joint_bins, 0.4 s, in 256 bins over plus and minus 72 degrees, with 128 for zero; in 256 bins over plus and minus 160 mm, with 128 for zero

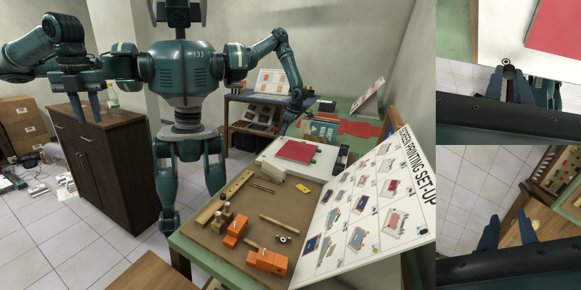R joints 95 63 -75 122 -78 105 -120, 367 -254 293, 1 0 -100, -1 100 0, 29. L joints 56 134 -112 123 -82 51 25, 18 487 70, -16 -20 -97, 74 -67 2, 18. Torso joints 474. Base. Camera 932 11 450, -90 13 -42, 15 99 -1

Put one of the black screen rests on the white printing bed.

128 128 128 128 128 128 128 68 128 126 125 127 126 125 129 1 128 128 128 128
